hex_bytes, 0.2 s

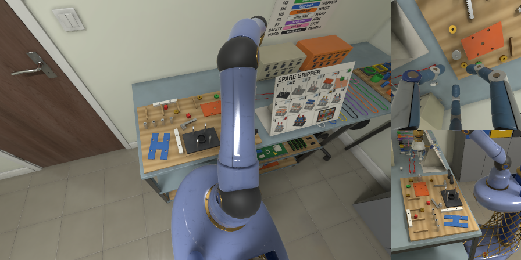R 222 545 634, 0 100 0, -78 0 63, 47, tips 0 -32 146, 27 16 146, -27 16 146. Base. Head -15 57. Camera 728, 0 84 54, 100 0 0

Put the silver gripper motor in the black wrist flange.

8058179097FB801A6FA9F800800800800800800800800800800800800800800
